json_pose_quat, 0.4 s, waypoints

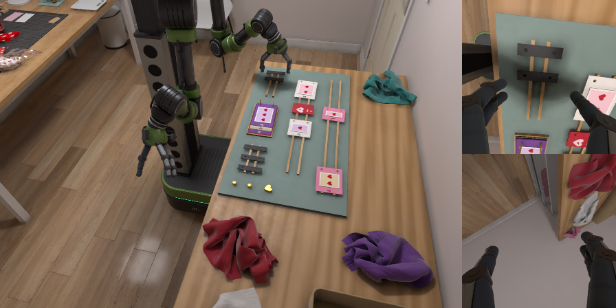R 119 -687 160, 16 -74 -65, 90 -16 41, 126, tips 0 -75 146, 12 74 147, -12 74 147. L 392 57 83, 0 -1 -100, 100 0 0, 100, tips 0 59 146, 12 -58 146, -12 -58 147. Base. Camera 546 -1275 985, -19 64 -74, 97 24 -4
{"right": {"position": [0.119, -0.687, 0.160], "rotation": [0.385, 0.746, 0.519, -0.160], "gripper": 0.126, "thumb": [0.000, -0.075, 0.146], "index": [0.012, 0.074, 0.147], "middle": [-0.012, 0.074, 0.147]}, "left": {"position": [0.392, 0.057, 0.083], "rotation": [0.002, 0.706, 0.709, -0.002], "gripper": 0.100, "thumb": [0.000, 0.059, 0.146], "index": [0.012, -0.058, 0.146], "middle": [-0.012, -0.058, 0.147]}, "base": [0.000, 0.000, 0.000]}

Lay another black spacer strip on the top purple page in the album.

{"right": {"rotation": [0.384, 0.747, 0.519, -0.159]}, "left": {"position": [0.388, 0.066, 0.027], "rotation": [0.000, 0.706, 0.708, 0.000], "index": [0.012, -0.057, 0.146], "middle": [-0.012, -0.057, 0.147]}}
